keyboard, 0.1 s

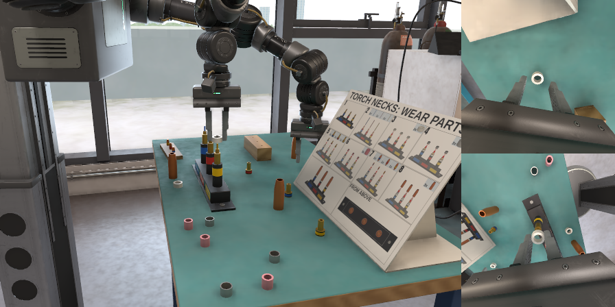R -30 246 893, 1 100 0, -100 1 -5, 25. L 241 378 1106, 0 100 0, -98 0 21, 46. Base. Camera 414, 0 31 95, 100 -1 0

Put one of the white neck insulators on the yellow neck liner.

R> f3 x4
